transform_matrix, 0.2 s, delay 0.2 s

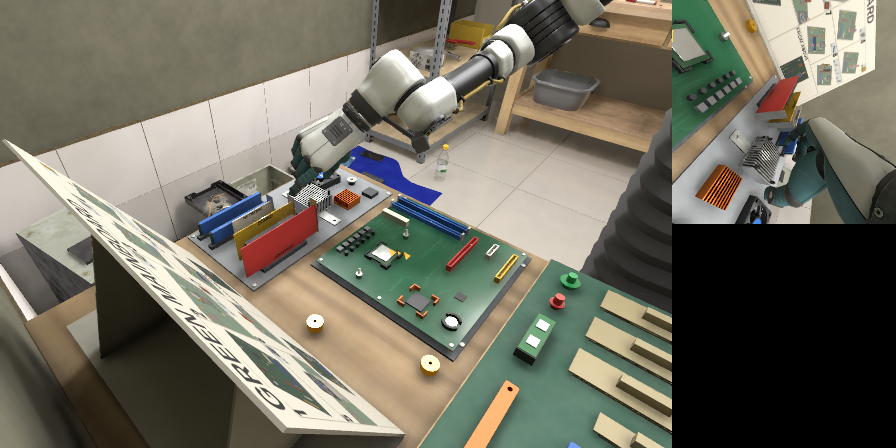R 427 -625 50, -4 -50 -87, 100 -9 0, 47, tips 15 4 124, 15 90 125, 6 44 75, -10 40 66, -21 39 60. Base. Camera 886 -222 441, -62 -47 -62, -61 79 1
matrix: 0.074 0.996 -0.042 0.427 0.862 -0.085 -0.500 -0.625 -0.502 0.001 -0.865 0.050; gripper: 0.047; thumb: 0.015 0.004 0.124; index: 0.015 0.090 0.125; middle: 0.006 0.044 0.075; ring: -0.010 0.040 0.066; little: -0.021 0.039 0.060
base: 0.000 0.000 0.000

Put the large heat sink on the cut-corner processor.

matrix: 0.074 0.996 -0.042 0.427 0.862 -0.085 -0.500 -0.624 -0.502 0.001 -0.865 0.028; ring: -0.011 0.040 0.066
